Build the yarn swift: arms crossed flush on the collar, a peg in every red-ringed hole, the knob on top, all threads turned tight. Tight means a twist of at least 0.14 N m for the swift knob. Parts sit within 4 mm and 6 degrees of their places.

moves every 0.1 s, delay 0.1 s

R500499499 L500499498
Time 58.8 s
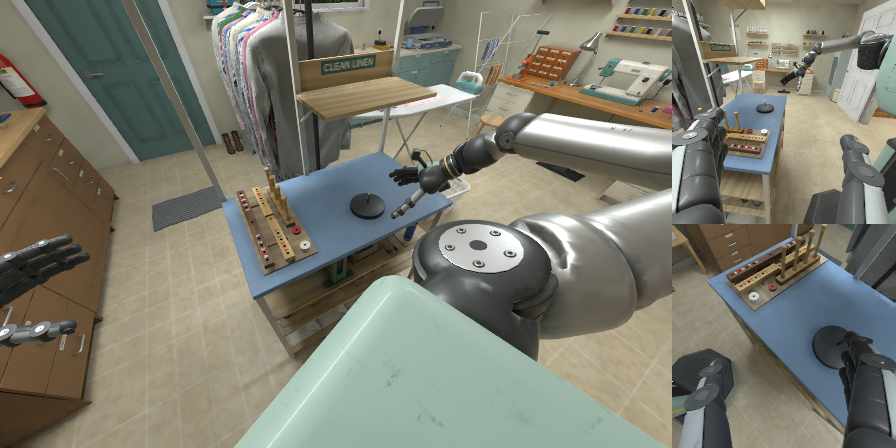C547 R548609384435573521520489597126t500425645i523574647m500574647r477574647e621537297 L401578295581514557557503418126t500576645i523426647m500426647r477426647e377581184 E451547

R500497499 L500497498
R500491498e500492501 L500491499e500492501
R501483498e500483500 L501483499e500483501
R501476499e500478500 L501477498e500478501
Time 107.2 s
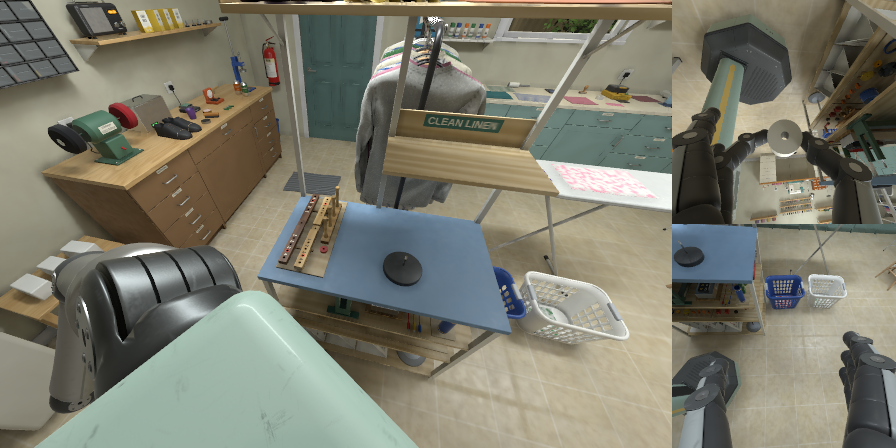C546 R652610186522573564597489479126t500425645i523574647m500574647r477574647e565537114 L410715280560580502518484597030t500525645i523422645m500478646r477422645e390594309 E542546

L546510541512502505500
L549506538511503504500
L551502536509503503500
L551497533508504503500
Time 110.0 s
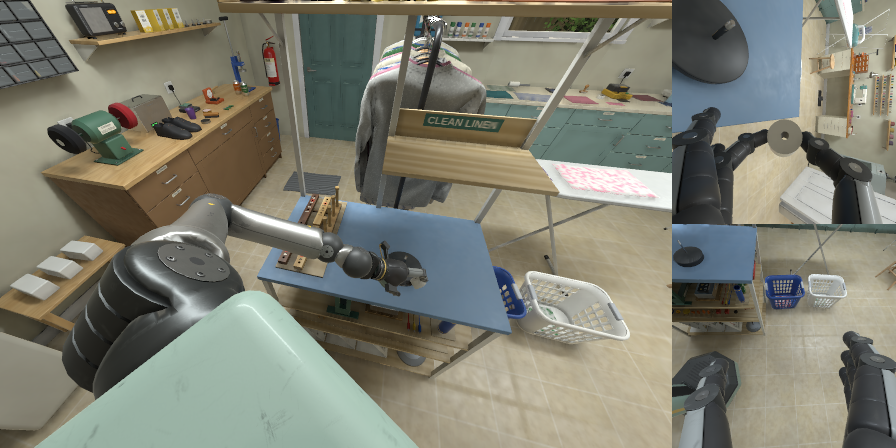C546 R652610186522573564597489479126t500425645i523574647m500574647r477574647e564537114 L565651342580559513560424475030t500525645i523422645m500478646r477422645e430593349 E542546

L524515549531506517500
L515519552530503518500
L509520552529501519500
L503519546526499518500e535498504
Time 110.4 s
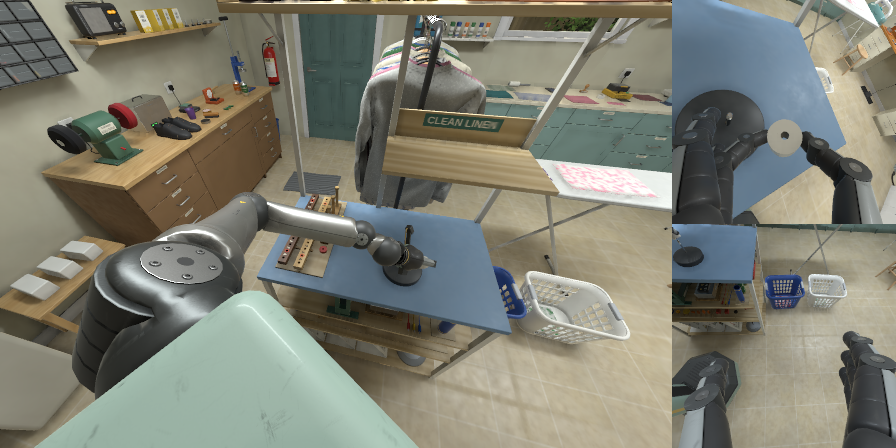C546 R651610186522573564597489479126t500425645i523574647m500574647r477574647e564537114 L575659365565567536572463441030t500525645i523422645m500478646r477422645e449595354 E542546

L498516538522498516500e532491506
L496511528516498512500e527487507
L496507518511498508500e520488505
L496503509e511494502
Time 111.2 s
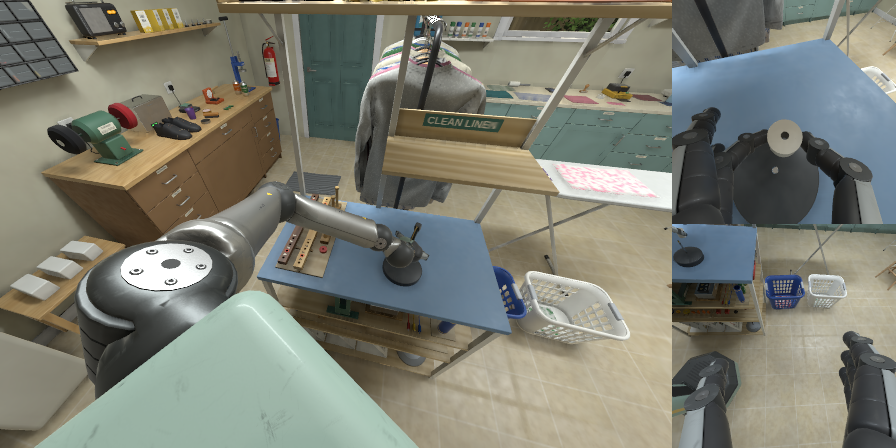C546 R651610186522573564597489479126t500425645i523574647m500574647r477574647e563537114 L575665382548565559577501437030t500525645i523422645m500478646r477422645e465590357 E542546

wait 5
L498499500
L497499500
hold
hold
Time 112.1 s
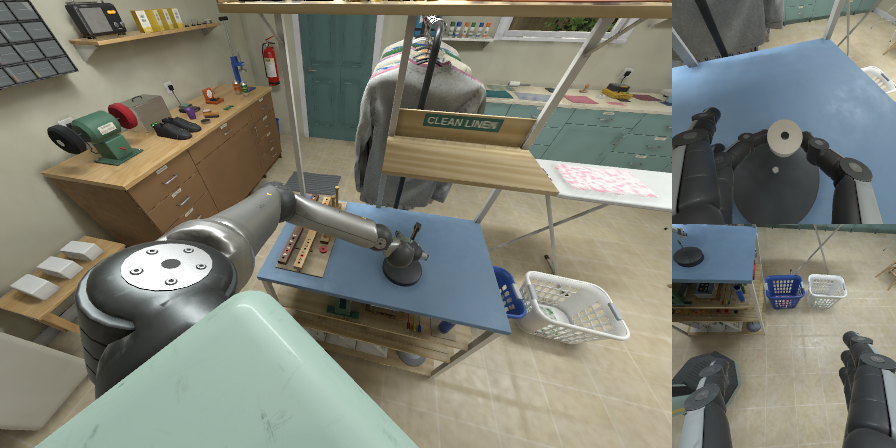C546 R651610186522573564597489479126t500425645i523574647m500574647r477574647e563537114 L574666382548565559577500437030t500525645i523422645m500478646r477422645e465590357 E542546

hold
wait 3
L492500494e499495502
L485500489e496490504
L484500488e496488505
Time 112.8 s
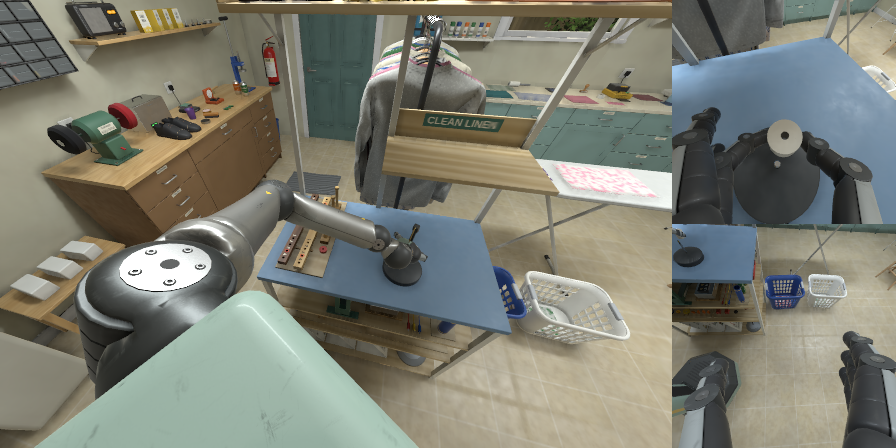C546 R651610186522573564597489479126t500425645i523574647m500574647r477574647e563537114 L572666380548565559577501437030t500525645i523422645m500478646r477422645e464589357 E542546

L486500490e498489504
L491500494e500494502
L496501498e502497501
L499503500e504499500
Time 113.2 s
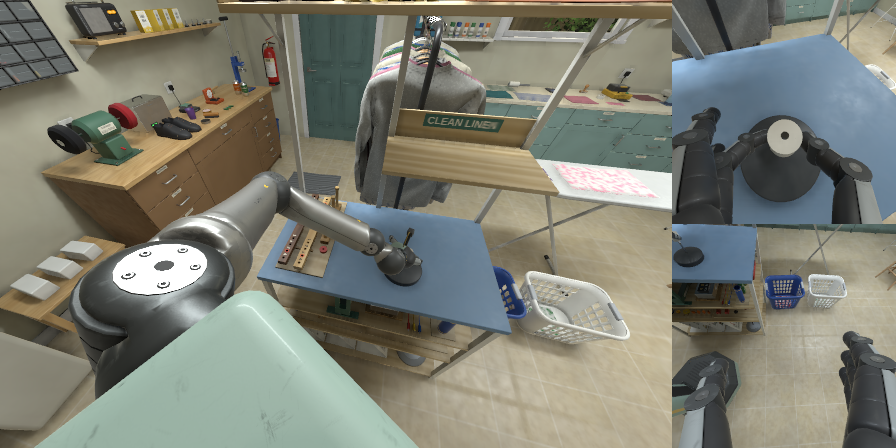C546 R651610186522573564597489479126t500425645i523574647m500574647r477574647e564537114 L568666376548565559577500437030t500525645i523422645m500478646r477422645e463584359 E542546

L499505501e506499500
L498505500e507498500
L499503500e506496501
L499501500500500500500
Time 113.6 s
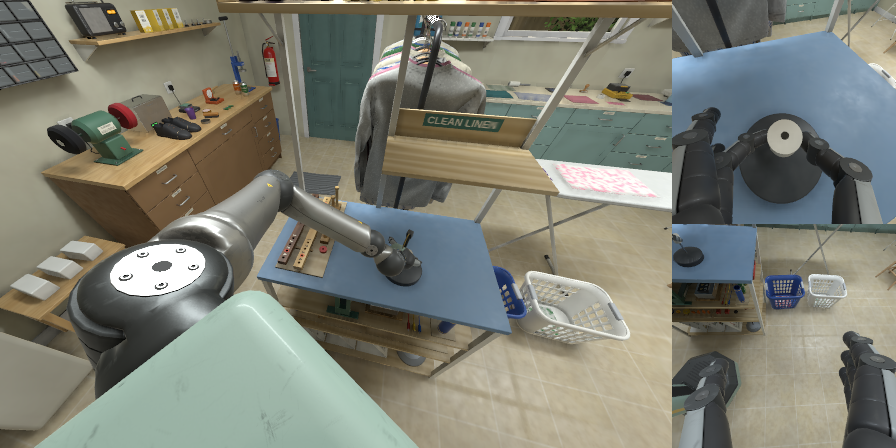C546 R651610186522573564597489479126t500425645i523574647m500574647r477574647e563537114 L568668376548565559577501437030t500525645i523422645m500478646r477422645e465583359 E542546

hold
hold
L498504500
L498507500
L499506500
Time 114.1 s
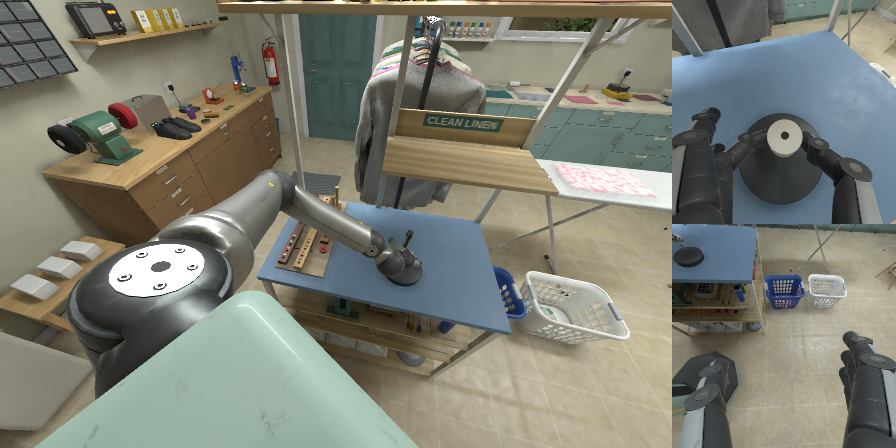C546 R651610186522573564597489479126t500425645i523574647m500574647r477574647e563537114 L568669377548565559577501437030t500525645i523422645m500478646r477422645e466583359 E542546

hold
L498501500
hold
L497500500
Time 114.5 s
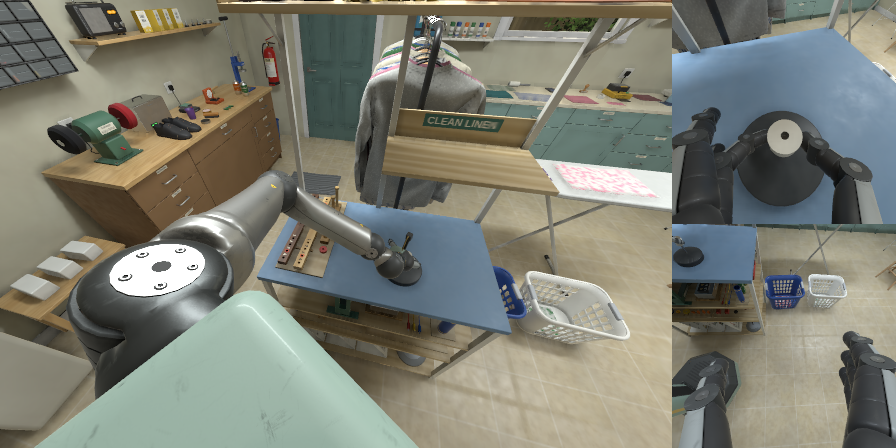C546 R651610186522573564597489479126t500425645i523574647m500574647r477574647e563537114 L568671376548565559577501437030t500525645i523422645m500478646r477422645e466583359 E542546

L498500499
L499500499
L500500499
L499500500
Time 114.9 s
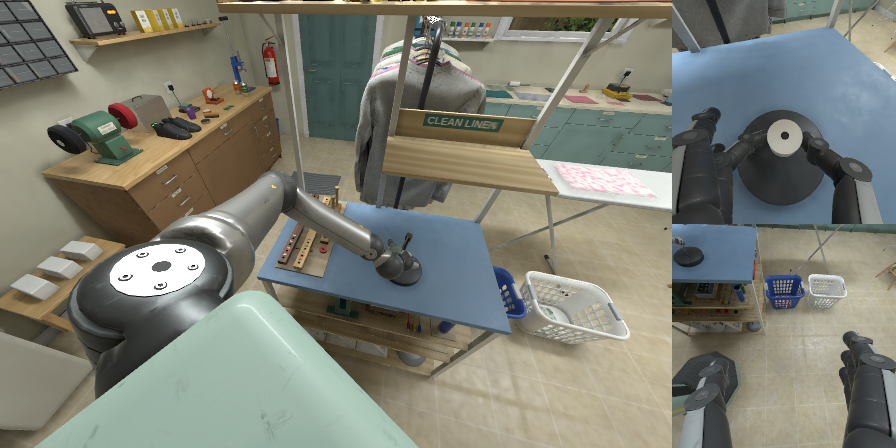C546 R651610186522573564597489479126t500425645i523574647m500574647r477574647e563537114 L568672376548565559577501437030t500525645i523422645m500478646r477422645e467584359 E542546

L499500501
L498500501
L498500500
hold
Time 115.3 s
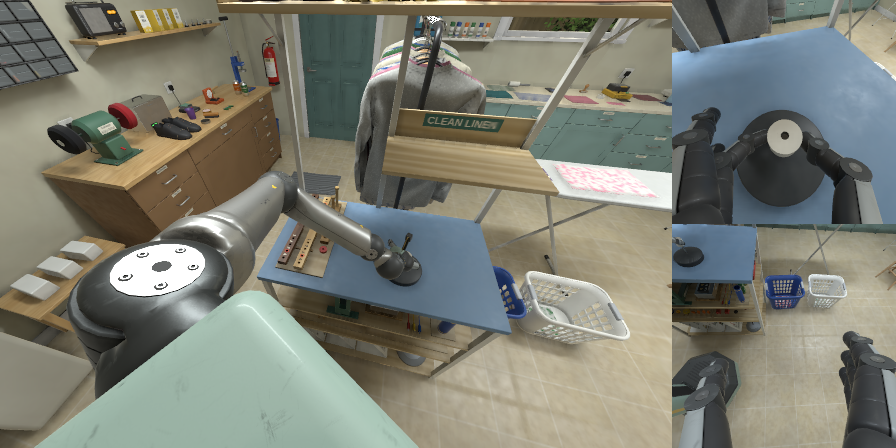C546 R651610186522573564597489479126t500425645i523574647m500574647r477574647e563537114 L568672376548565559577501437030t500525645i523422645m500478646r477422645e467584359 E542546

L499501499
L499502500
L498502500
hold
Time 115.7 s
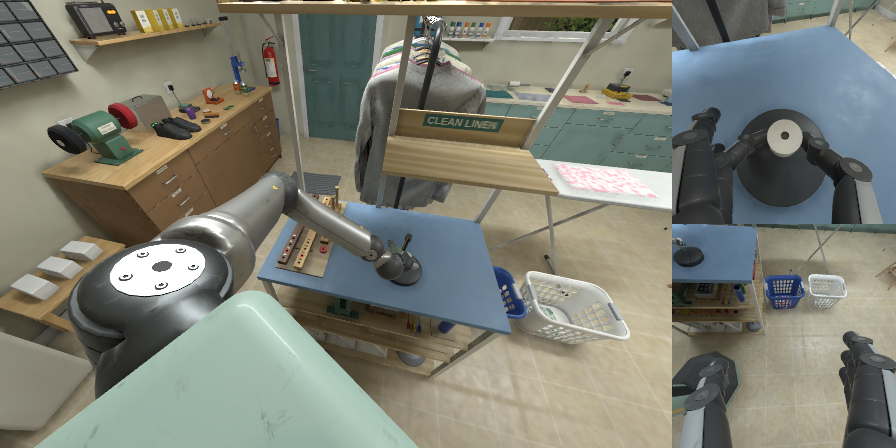C546 R651610186522573564597489479126t500425645i523574647m500574647r477574647e563537114 L568673376548565559577501437030t500525645i523422645m500478646r477422645e467584359 E542546

hold
L499499500
hold
hold
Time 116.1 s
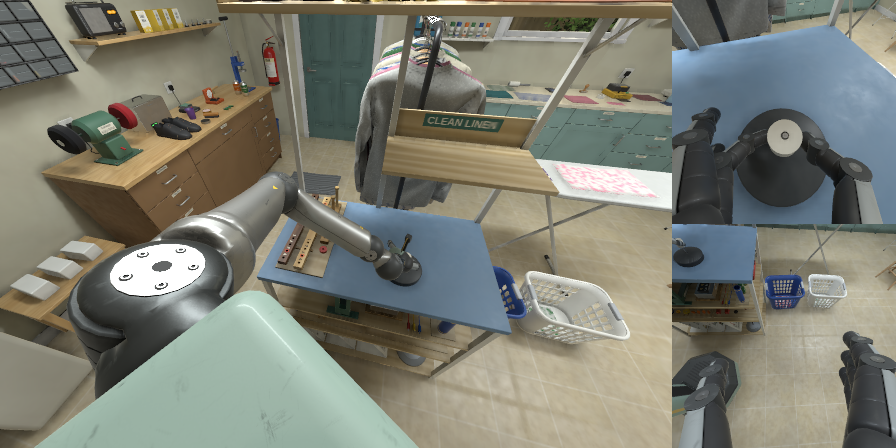C546 R651610186522573564597489479126t500425645i523574647m500574647r477574647e563537114 L568673376548565559577501437030t500525645i523422645m500478646r477422645e467584359 E542546

hold
L499507500
L499515500
L498518500
L498517500
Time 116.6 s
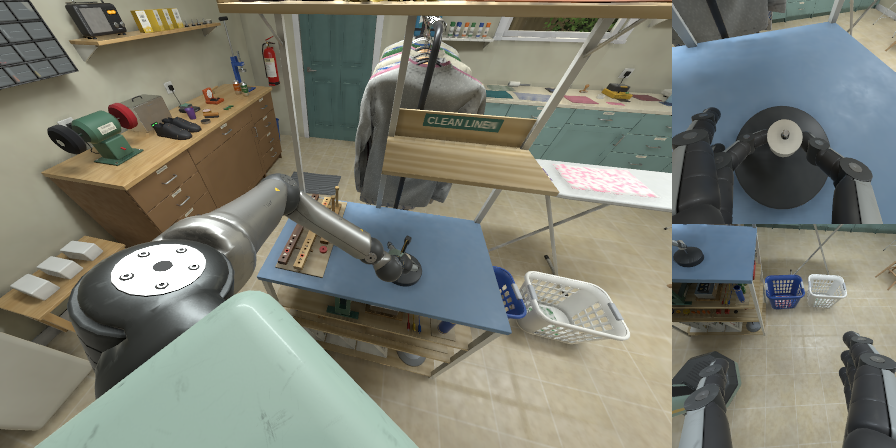C546 R651610186522573564597489479126t500425645i523574647m500574647r477574647e564537114 L568677376547565559578501437030t500525645i523422645m500478646r477422645e469585358 E542546

L498513500
L498507499
L499503500
hold
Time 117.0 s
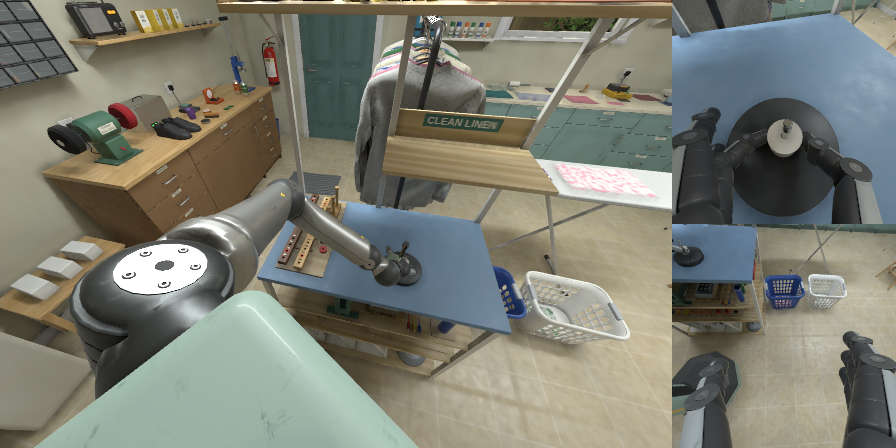C546 R651610186522573564597489479126t500425645i523574647m500574647r477574647e563537114 L568683376548565559578501437030t500525645i523422645m500478646r477422645e471588357 E542546

hold
hold
L498501500
L498502500
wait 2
Lt500495499m500508498
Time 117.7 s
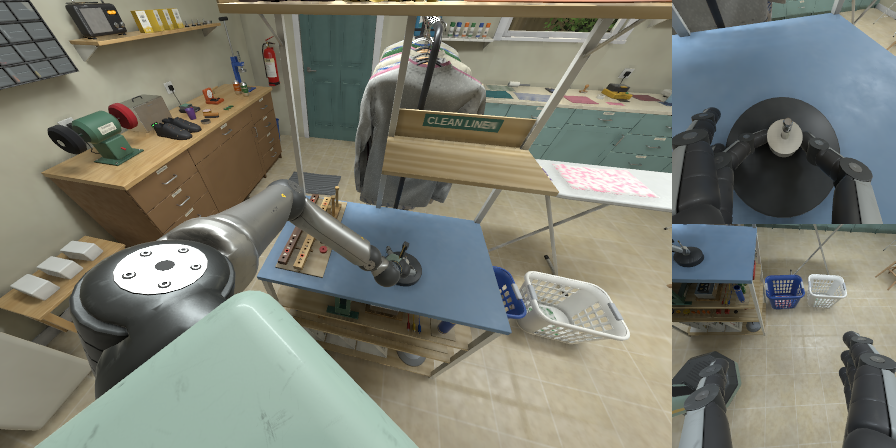C546 R651610186522573564597489479126t500425645i523574647m500574647r477574647e564537114 L568683377548565559578501437030t500525645i523422645m500478646r477422645e471588357 E542546

Lt500499500m500501500
Lt500501500m500499500
Lt500501500
Lt500501500m500499500
Lt500501500m500499500
L499499500t500505500i500498499m500495500r500498499
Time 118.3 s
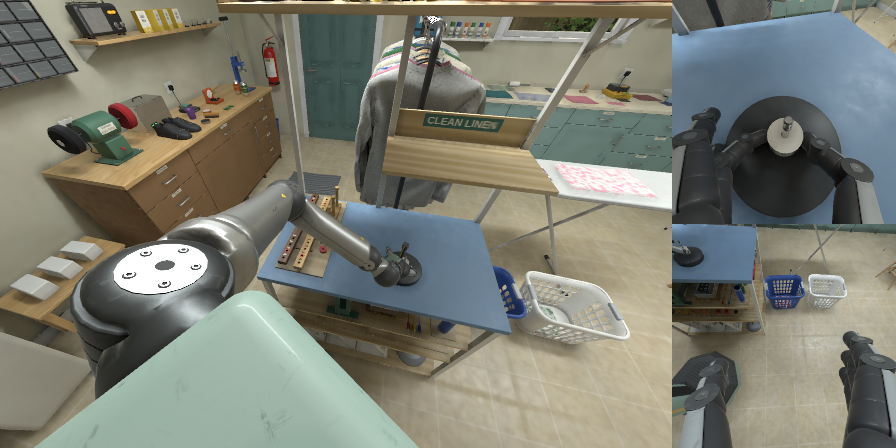C546 R651610186522573564597489479126t500425645i523574647m500574647r477574647e563537114 L568683376548565559577501437034t500527645i523422645m500476647r477422645e471588357 E542546

Lt500510500i500487493m500492500r500487493
Lt500508500i500483490r500483490
Lt500505500i500482489m500495500r500482489
Lt500501500i500488492r500488492
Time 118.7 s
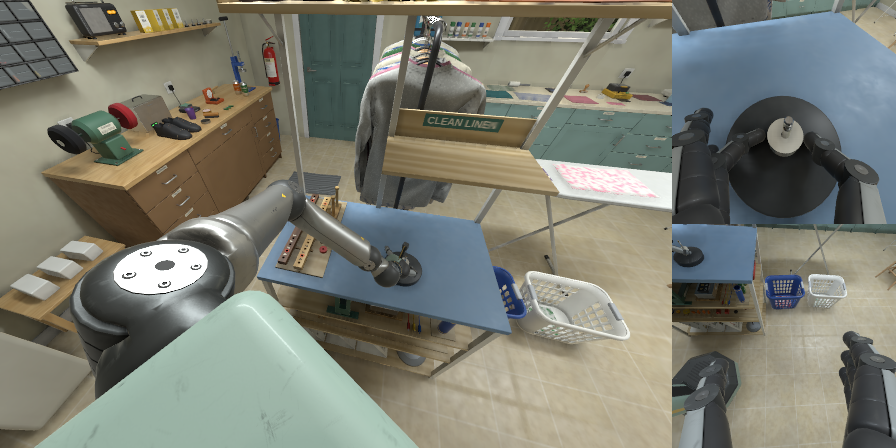C546 R651610186522573564597489479126t500425645i523574647m500574647r477574647e563537114 L568683376548565559578501437047t500534645i523413641m500469647r477413641e471588357 E542546

Li500491493r500491493
L498495499i500495495r500495495
L496487497
L495478495i500497497r500497497
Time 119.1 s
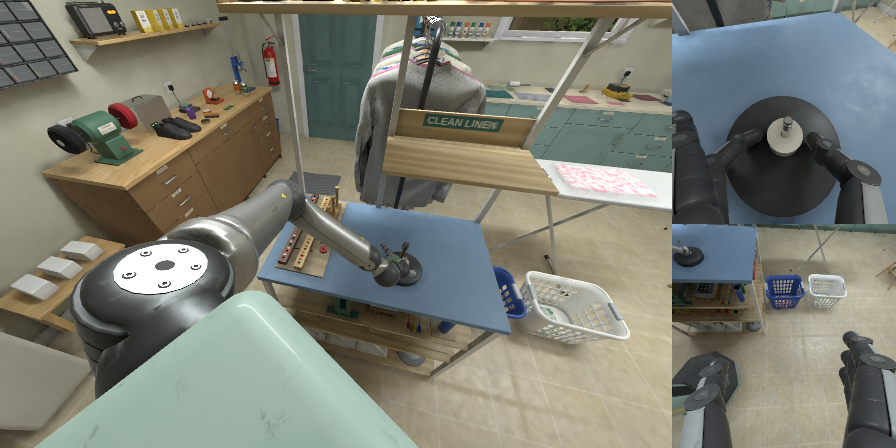C546 R651610186522573564597489479126t500425645i523574647m500574647r477574647e563537114 L568683376548565559577501437050t500535645i523400632m500467647r477400632e471588357 E542546

L494472494
L494474494
L496479495
L497487497
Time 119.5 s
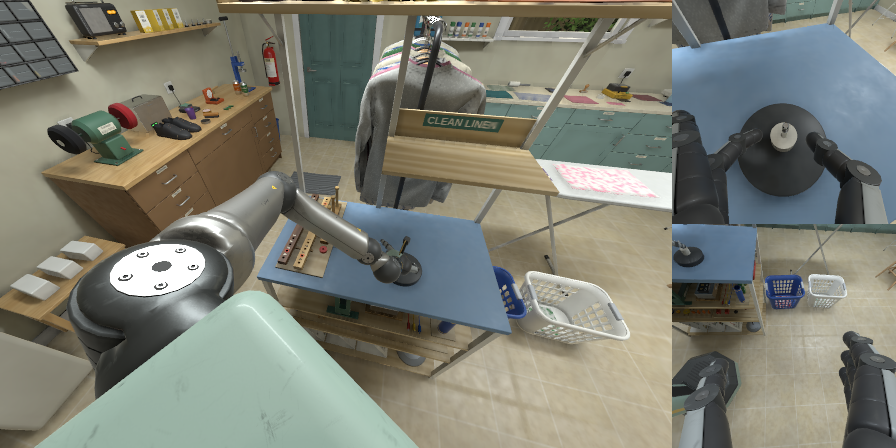C546 R651610186522573564597489479126t500425645i523574647m500574647r477574647e564537114 L566672374548565559577501437050t500535645i523401632m500467647r477401632e466583359 E542546

Li500496496r500496496
hold
hold
hold
L498499500t500502501i500497498m500498501r500497498
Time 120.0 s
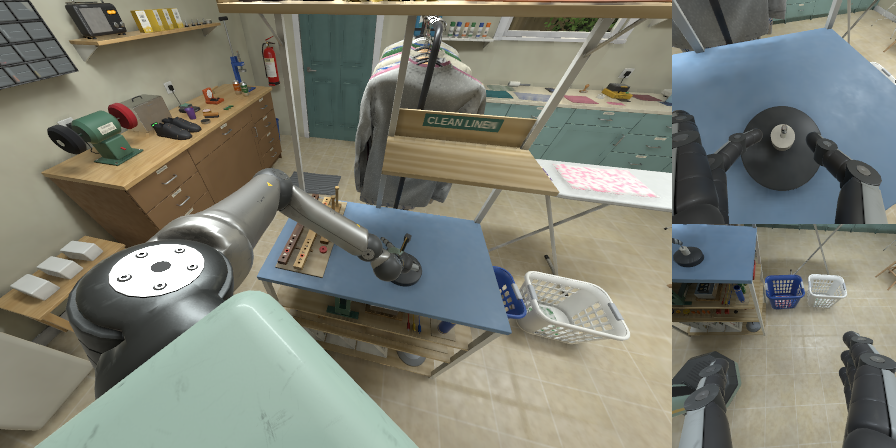C546 R651610186522573564597489479126t500425645i523574647m500574647r477574647e564537114 L566669373548565559577501437050t500535645i523400632m500467647r477400632e464582360 E542546

Lt500512503i500504503m500488502r500504503
Lt500523504i500512509m500476503r500514510
Lt500533501i500523514m500465500r500520513
Lt500531498i500521512r500522512
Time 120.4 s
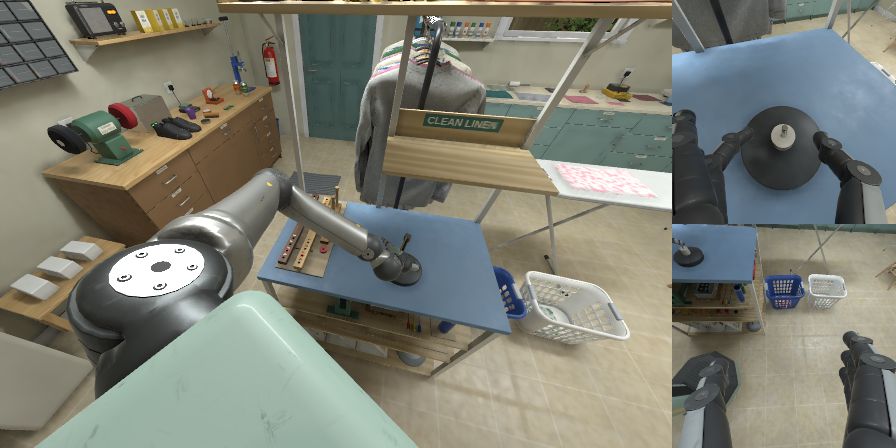C546 R651610186522573564597489479126t500425645i523574647m500574647r477574647e564537114 L565669373548565559577501437079t500548649i523406636m500452650r477407637e464582360 E542546

Lt500521497i500516508m500481497
Lt500513496m500491497
hold
Lm500498499
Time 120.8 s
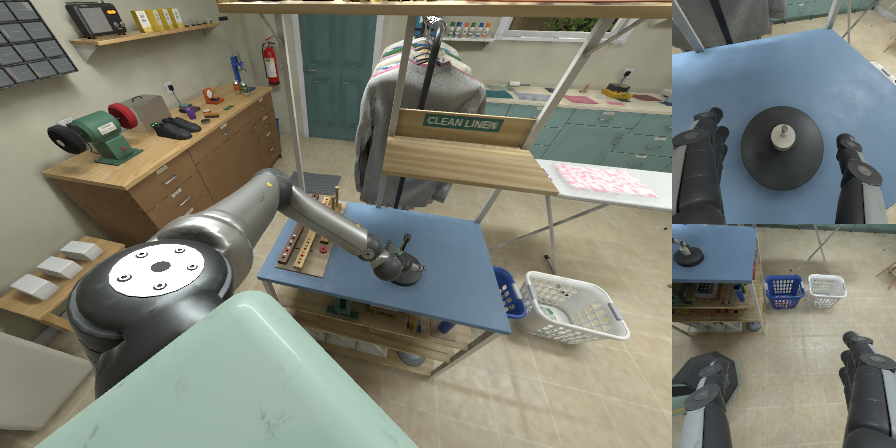C546 R651610186522573564597489479126t500425645i523574647m500574647r477574647e564537114 L565669373548565559577501437126t500573646i523425646m500428647r477425646e464582360 E542546

L492499500499499501500t500499499i500504500m500503500r500504500
L481500501496497502500t500494500i500508500m500507500r500508500
L467500503494496503500t500491500i500510500m500510500r500510500
L455499505491495504500t500489500i500510500m500510500r500510500
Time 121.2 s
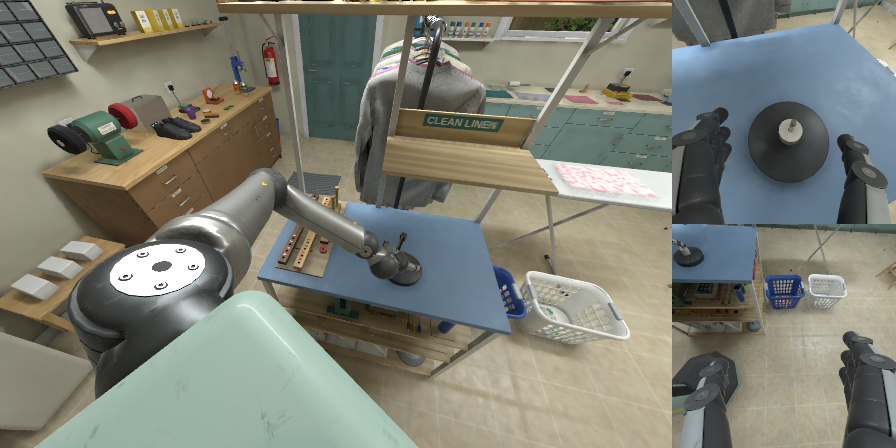C546 R651610186522573564597489479126t500425645i523574647m500574647r477574647e563537114 L560669374544568558579500439122t500571645i523431647m500432647r477431647e461582360 E542546

L448499507490494504500t500490500i500510500m500510500r500510500
L446500509489493505500t500492500i500510500m500511500r500511500
L447500511489493506500t500494500i500510500m500512500r500512500
L448499514489493506500t500494500i500510500m500512500r500512500
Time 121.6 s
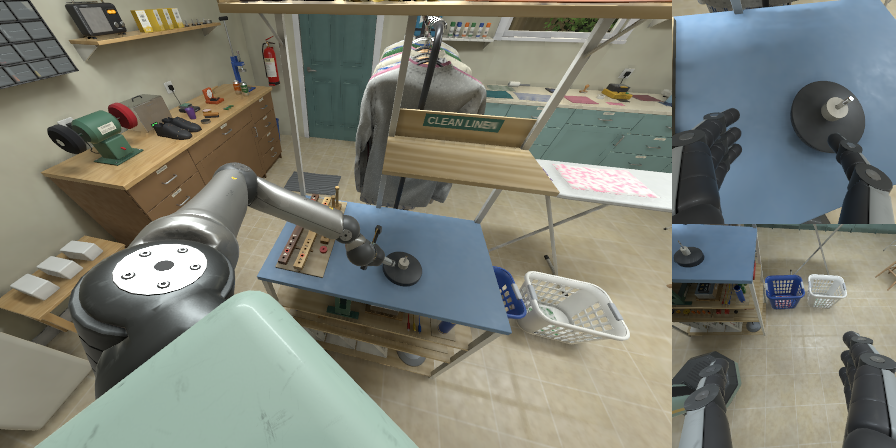C546 R652610186522573564597489479126t500425645i523574647m500574647r477574647e564537114 L538669377535579550585497447098t500560646i523444647m500444647r477444647e445579359 E542546

L449500516489493505500t500494499i500510499m500511500r500512500
L449500518489493505500t500493499i500511499m500511500r500511500
L449500521489493506500t500492499i500511500m500512500r500512500
L449500523489493506500t500491500i500511500m500512500r500512500
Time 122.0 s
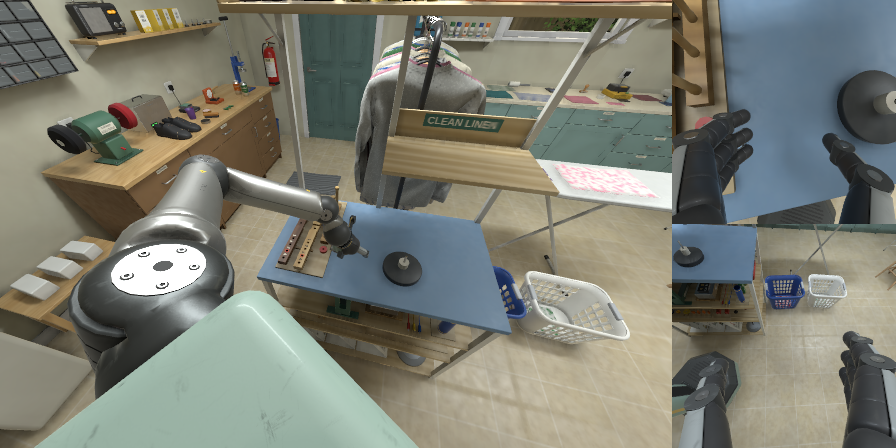C546 R652610186522573564597489479126t500425645i523574647m500574647r477574647e564537114 L515670384523589539590496456078t500554645i523456646m500458647r477458647e431572357 E542546

L452499526490494505500t500490500i500512500m500512500r500512500
L453499528490494505500t500489500i500511500m500505500r500505500
L455500529490494505500t500490500i500505500m500505500r500505500
L457500531490494505500t500490500i500504500m500502500
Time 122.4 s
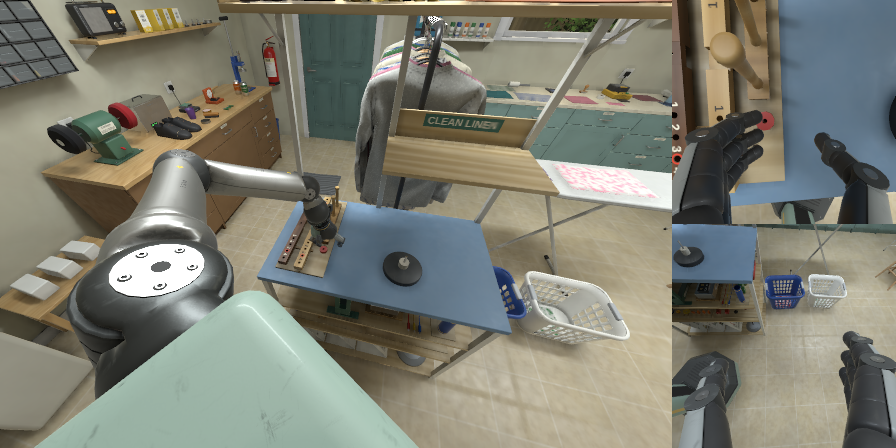C546 R652610186522573564597489479126t500425645i523574647m500574647r477574647e564537114 L494670396513596526594497466057t500543645i523468647m500469647r477469647e423568354 E542546

L459502532491494505500t500489500
L464505528492495505500t500497500i500503500m500503500r500503500
L473510520494496504500t500488497i500508498m500508498r500507498
L485515511497498502500t500498500i500501500m500501500r500500499
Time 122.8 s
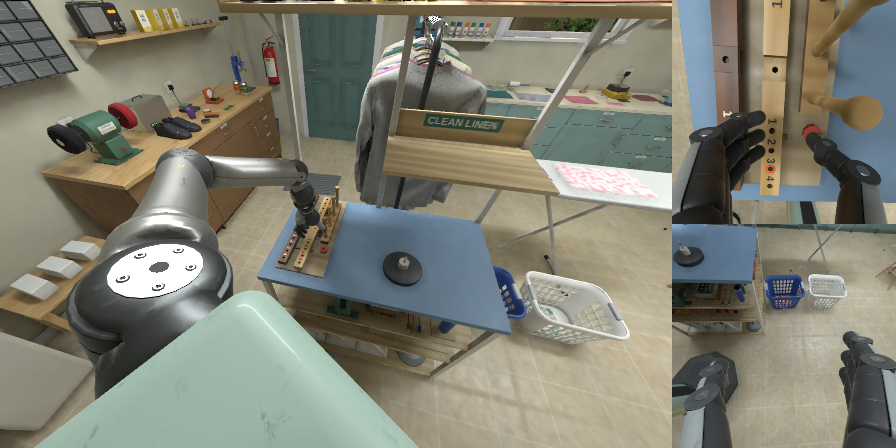C546 R652610186522573564597489479126t500425645i523574647m500574647r477574647e564537114 L478672408504599514597499474046t500535645i523471647m500471647r477472647e424567354 E542546

L493514504499499501500t500497500i500501500m500500499r500500499
Li500496501m500496501r500496501
hold
hold
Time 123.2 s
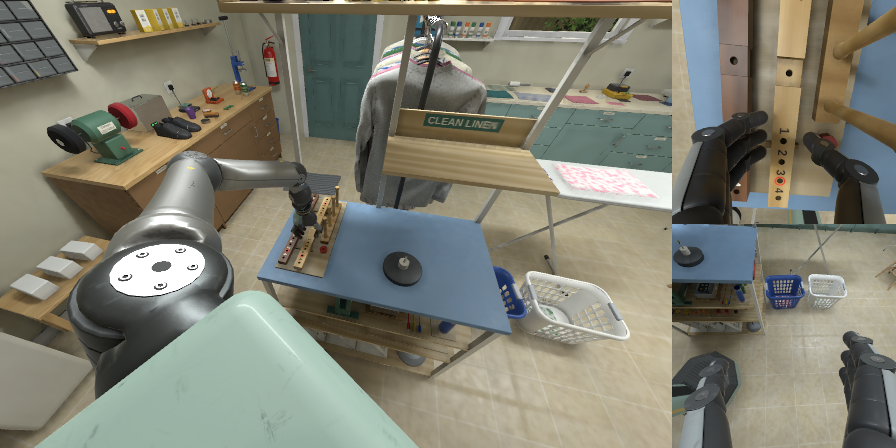C546 R652610186522573564597489479126t500425645i523574647m500574647r477574647e564537114 L475677410503599512597500475041t500531645i523473646m500472646r477472646e427570355 E542546

Li500499500
hold
L501499499
Le503497502
hold
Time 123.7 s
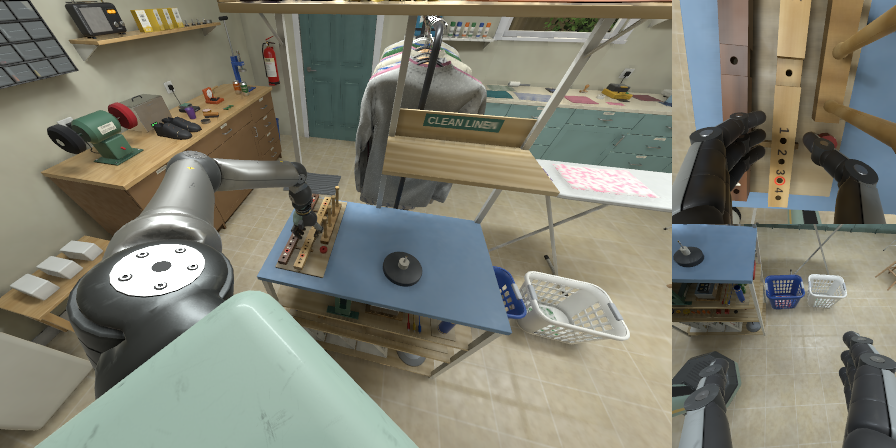C546 R652610186522573564597489479126t500425645i523574647m500574647r477574647e564537114 L475677410503599512597500475042t500531645i523471647m500471647r477471647e427570355 E542546

L500499500
hold
hold
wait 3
L499503502496500501500
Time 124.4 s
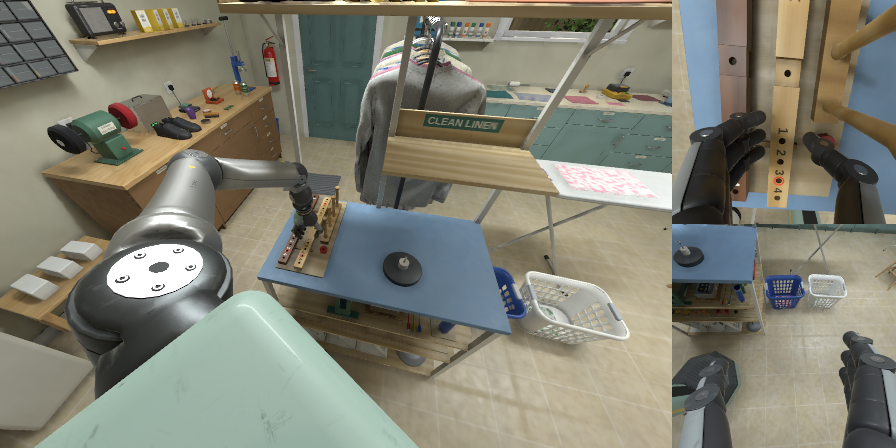C546 R652610186522573564597489479126t500425645i523574647m500574647r477574647e564537114 L476677410503599512597500475042t500531645i523471647m500471647r477471647e428569356 E542546

L499507504493500502500
L500513504495500501500
L499517502497500501500
L498516500
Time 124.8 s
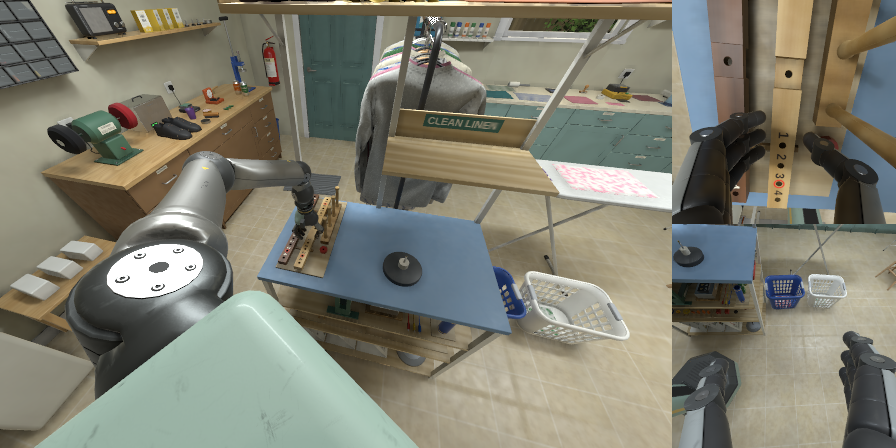C546 R652610186522573564597489479126t500425645i523574647m500574647r477574647e564537114 L476680412501600505597500475042t500531645i523471647m500471647r477471647e434571358 E542546

L499511499
L498506499
hold
hold
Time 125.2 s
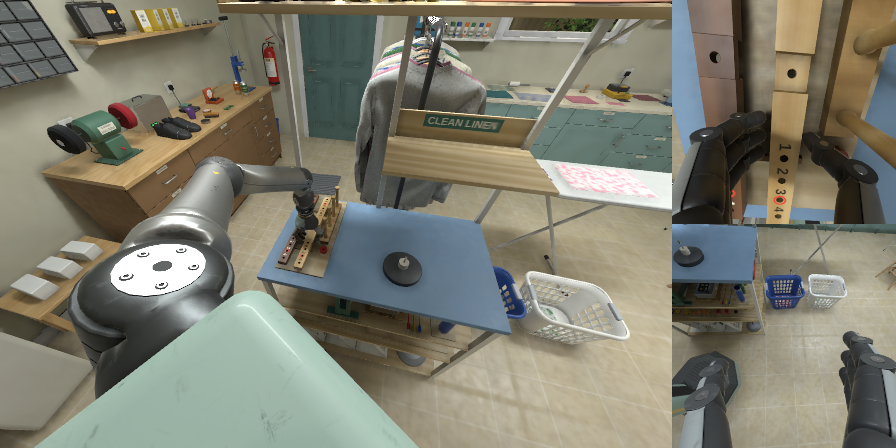C546 R652610186522573564597489479126t500425645i523574647m500574647r477574647e564537114 L475686411500600503597501475042t500531645i523471647m500471647r477471647e437574358 E542546

hold
Lt500497500i500503500m500504500r500503500
Lt500495500i500505500m500505500r500505500
Lm500506500
Lt500495500i500505500m500506500r500505500
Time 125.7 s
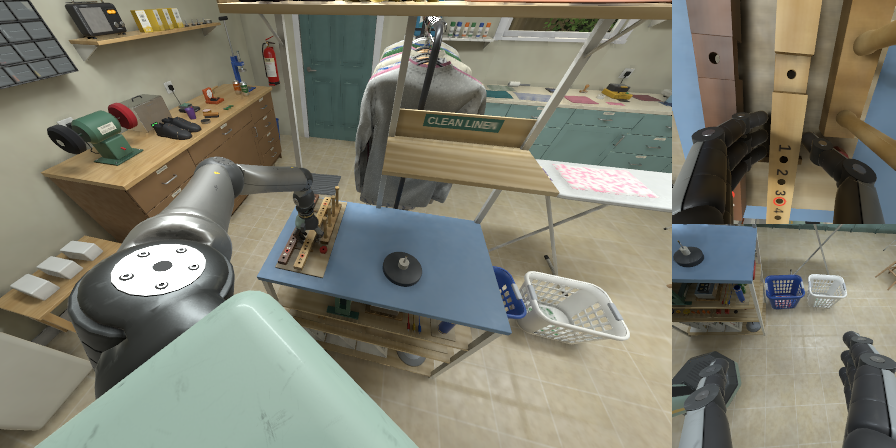C546 R652610186522573564597489479126t500425645i523574647m500574647r477574647e564537114 L475686412500600504597501475036t500528645i523474646m500475647r477474647e437574358 E542546

Lt500501500i500505500m500505500r500505500
Lt500501500i500505500m500502500r500505500
Li500505500m500500499r500501500
L500499499t500494499i500502500m500503499r500502500
Lt500481494i500507497m500510497r500507497
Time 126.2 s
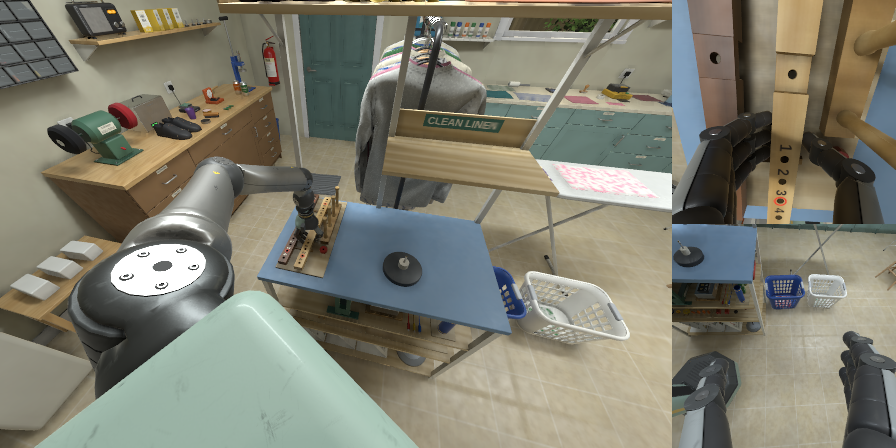C546 R652610186522573564597489479126t500425645i523574647m500574647r477574647e564537114 L475686412500600504597501475031t500528645i523479647m500479646r477478647e437574358 E542546

Lt500471488i500513495m500516495r500514495
L500496499t500469486i500516494m500517494r500516494
L499491499m500518494r500516494
L499485499i500516494
L499481499
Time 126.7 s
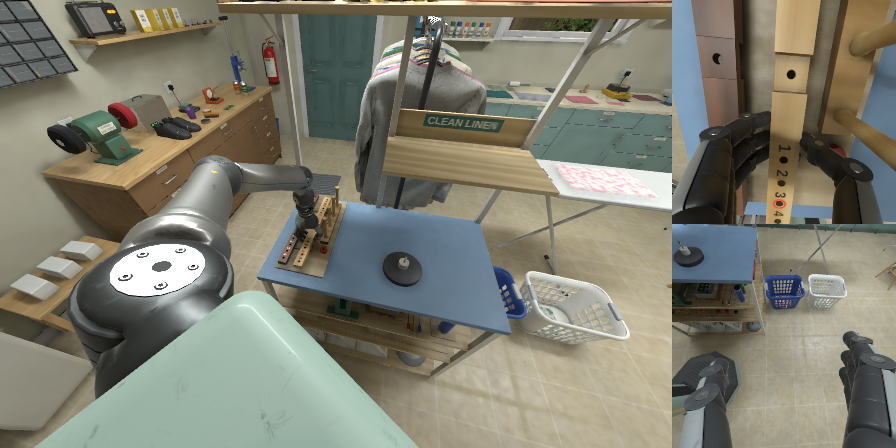C546 R652610186522573564597489479126t500425645i523574647m500574647r477574647e564537113 L475684411500600504597501475028t500525644i523479646m500479646r477479646e437574358 E542546

L499480499r500516495
L500483499
L500489499
hold
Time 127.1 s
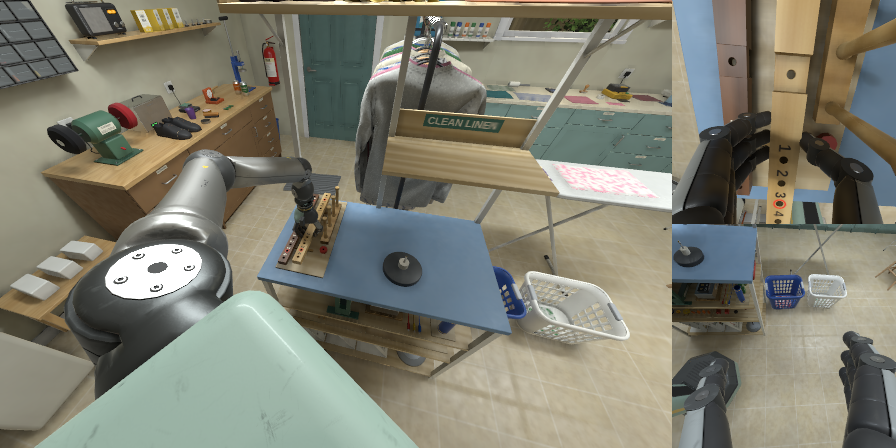C546 R652610186522573564597489479126t500425645i523574647m500574647r477574647e564537114 L475677411500600504597501475028t500525644i523479646m500479646r477479646e434570358 E542546

L500498500
hold
hold
L499487496
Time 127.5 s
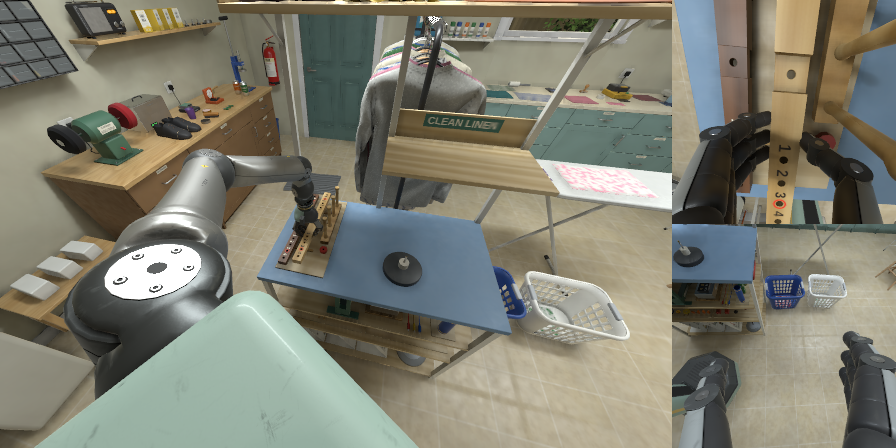C546 R652610186522573564597489479126t500425645i523574647m500574647r477574647e564537113 L475676411500600503597501475028t500525644i523479646m500479646r477479646e434570358 E542546

L498475493
L497463490
L498455487
L503451484500499499500
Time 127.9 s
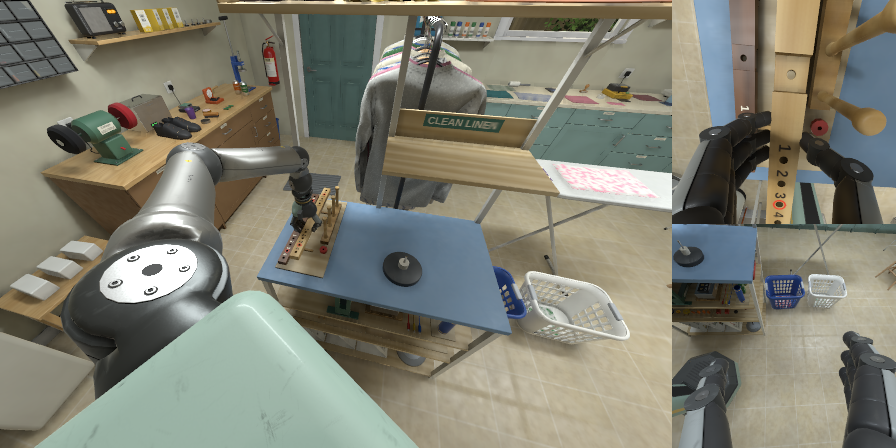C546 R652610186522573564597489479126t500425645i523574647m500574647r477574647e564537113 L475664408500600504597501475028t500525644i523479646m500479646r477479646e429566356 E542546

L509452482500498500500
L519457480500496500500e498485501
Re500500500 L528463478500494500500e507482504
Re500500500 L536472476500493500500e516481508
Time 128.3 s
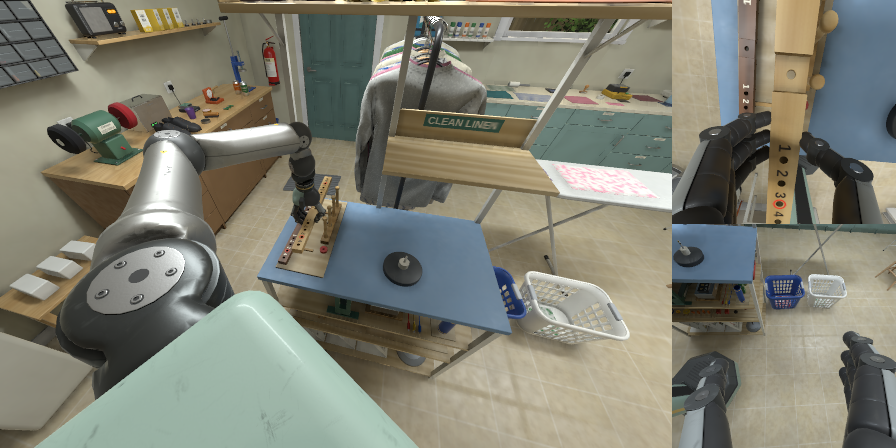C546 R652610186522573564597489479126t500425645i523574647m500574647r477574647e564537114 L481644401501600504598500480028t500525644i523479646m500479646r477479646e423558355 E542546

Re500499500 L542480475500492500500e524481510
L545486475500492500500e532479511
L545489476500492501500e536478511
L545490477501491501500e538475509
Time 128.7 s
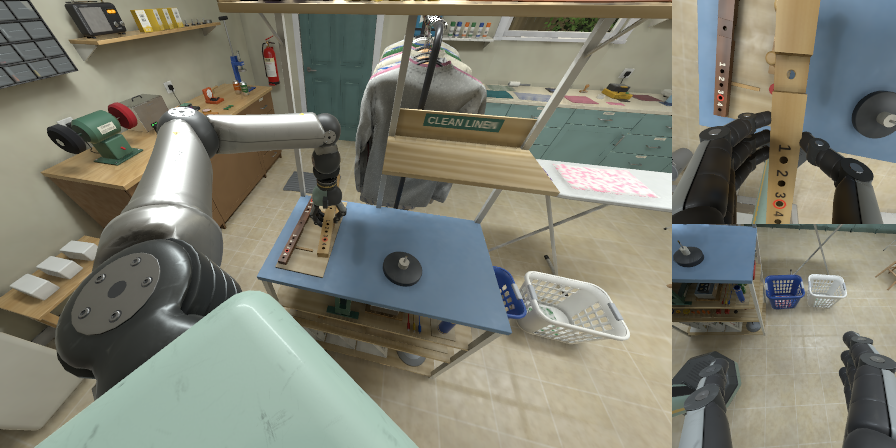C546 R652610186522573564597489479126t500425645i523574647m500574647r477574647e564537114 L499636390499600504600501492028t500525644i523479646m500479646r477479646e432550359 E542546

L545491477501491500500e540473506
L545492477501491500500e543479505
L546495477501491500500e545484503
L546500479501491500500e549485500
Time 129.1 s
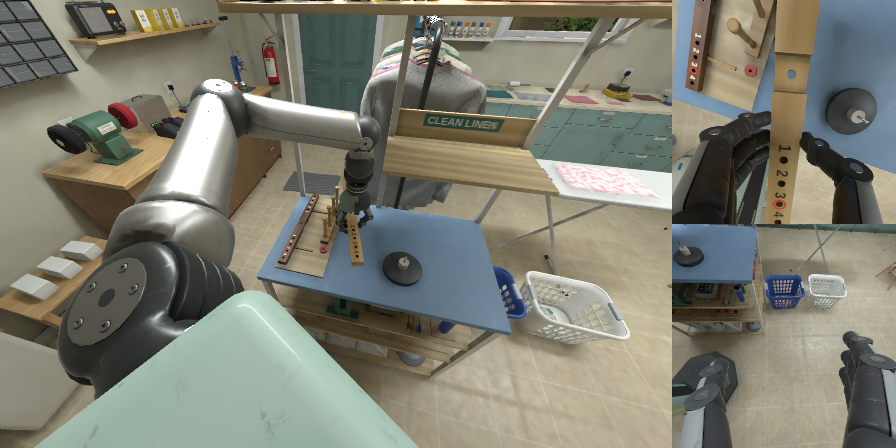C546 R651610186522573564597489479126t500425645i523574647m500574647r477574647e564537114 L519633380498600505600502505028t500525644i523479646m500479646r477479646e450540362 E542546

L546504481501492500500e550492498
L546509482501492500500
L545514484501492500500
L543519486501492500500
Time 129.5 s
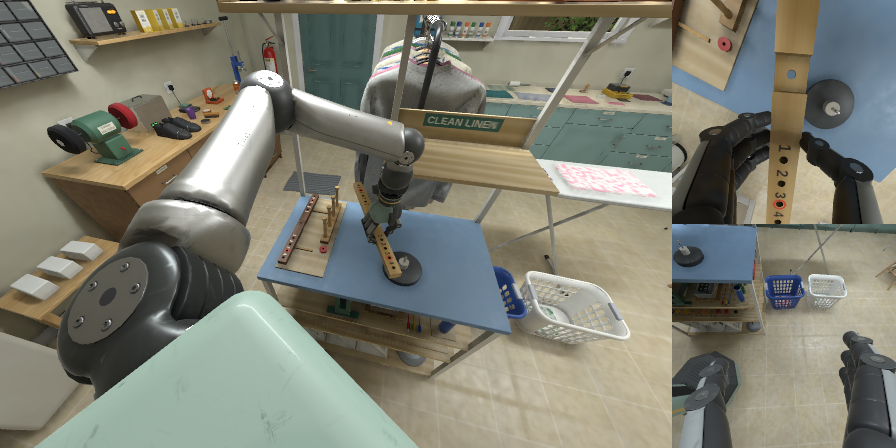C546 R651610186522573564597489479126t500425645i523574647m500574647r477574647e563537114 L540636372496600506598503518028t500525644i523479646m500479646r477479646e472536361 E542546

L542523487501492499500
L541526488501492499500
L541526489501492500500
L539526490501493500500
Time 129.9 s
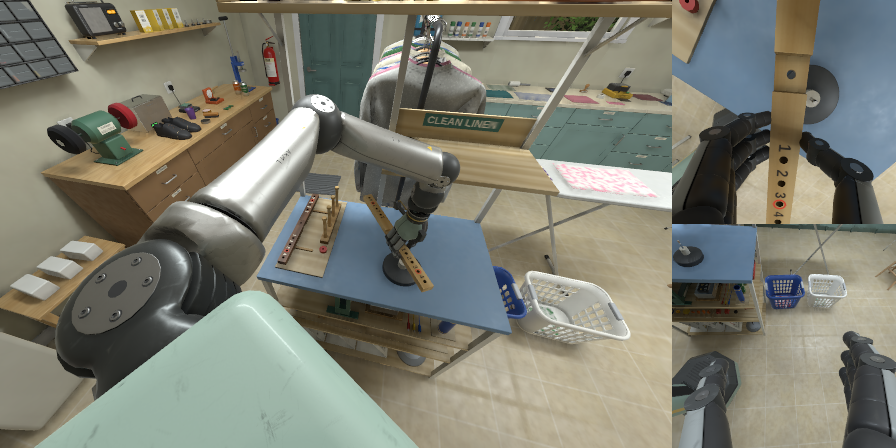C546 R651610186522573564597489479126t500425645i523574647m500574647r477574647e563537114 L559647366495600505595503531028t500525644i523479646m500479646r477479646e492544357 E542546

L536525490502494499500
L526524493502495499500
L515522496
L506520498501499500500
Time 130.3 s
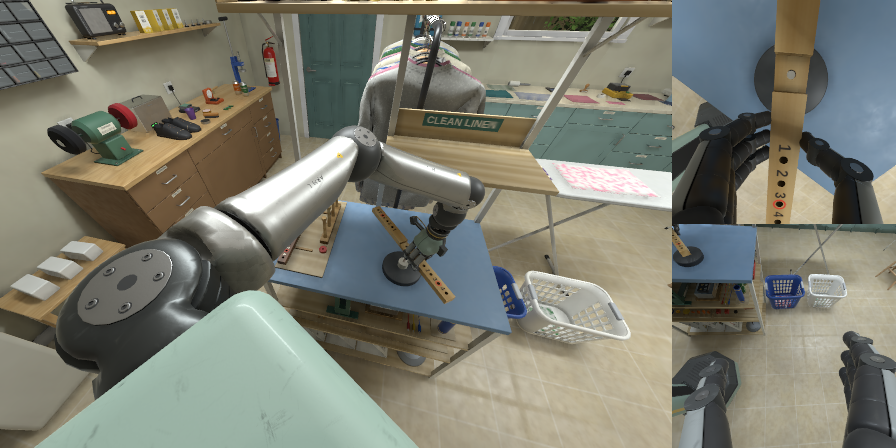C546 R651610186522573564597489479126t500425645i523574647m500574647r477574647e562537114 L573659362495600506592503539028t500525644i523479646m500479646r477479646e509554349 E542546

L502517499
L500508500
L498501500
hold
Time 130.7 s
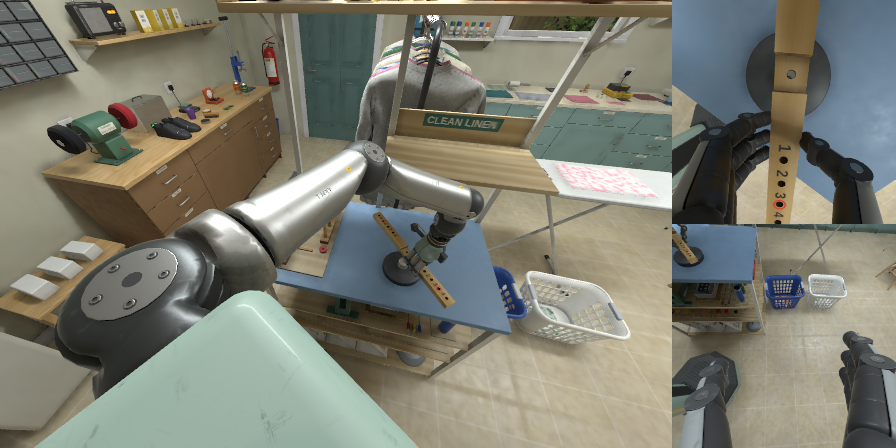C546 R651610186522573564597489479126t500425645i523574647m500574647r477574647e563537114 L575665361494600506592503539028t500525644i523479646m500479646r477479646e513560346 E542546

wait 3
L498499500
L497499500t500471488i500517494m500519493
hold
hold
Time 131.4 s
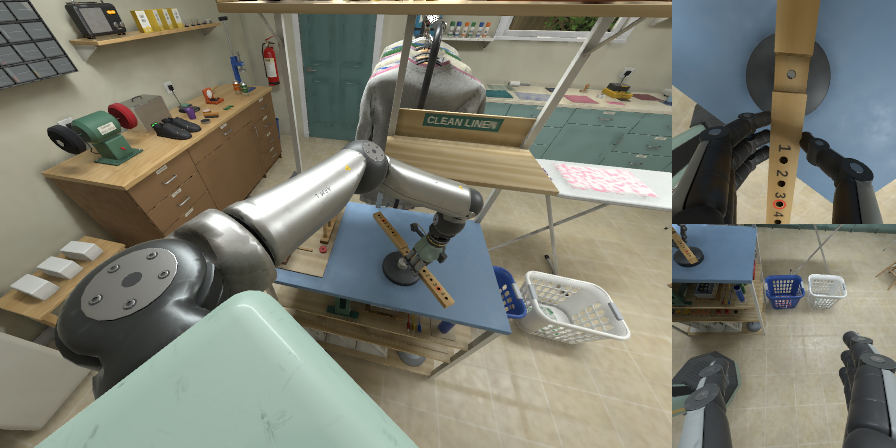C546 R651610186522573564597489479126t500425645i523574647m500574647r477574647e563537114 L575665361495600506592503539028t500525644i523479646m500479646r477479646e513559347 E542546

hold
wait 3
L499499497
L500499494
hold
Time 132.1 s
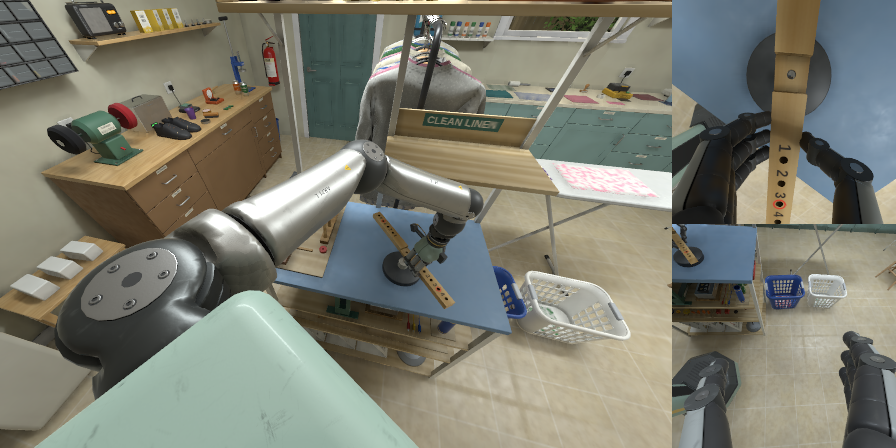C546 R651610186522573564597489479126t500425645i523574647m500574647r477574647e563537114 L575665361495600506592502539028t500525644i523479646m500480646r477479646e513559347 E542546

hold
hold
L498499500
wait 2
L498499500
L498500500
L498501500
